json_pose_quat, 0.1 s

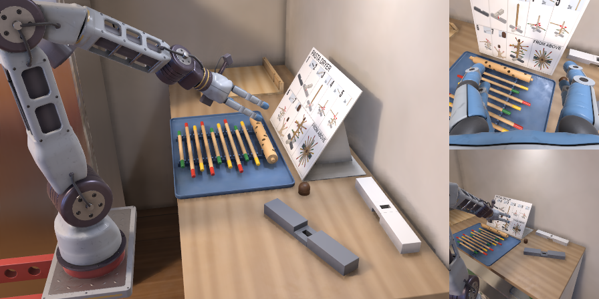R 763 205 223, 75 29 -59, 37 -93 1, 126, tips 18 -74 147, 18 74 147, -18 74 147, -18 -74 147. Camera 568 -958 722, 10 87 -48, 99 -13 -4
{"arm": {"position": [0.763, 0.205, 0.223], "rotation": [0.079, -0.875, -0.172, -0.445], "gripper": 0.126, "thumb": [0.018, -0.074, 0.147], "index": [0.018, 0.074, 0.147], "middle": [-0.018, 0.074, 0.147], "ring": [-0.018, -0.074, 0.147]}}

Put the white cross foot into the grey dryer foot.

{"arm": {"position": [0.763, 0.206, 0.203]}}
